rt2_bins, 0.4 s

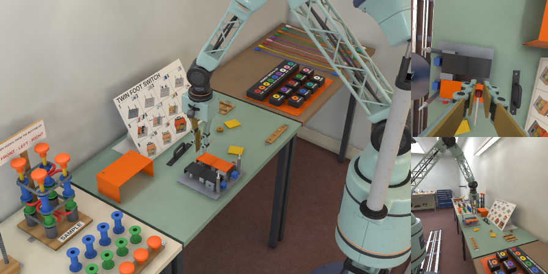R 675 212 129, 1 -2 -100, 100 -1 1, 16. Base. Camera -326 1623 1443, 46 -66 -59, -82 -57 1

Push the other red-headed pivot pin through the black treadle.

0 91 195 119 128 128 128 255 128 128 128
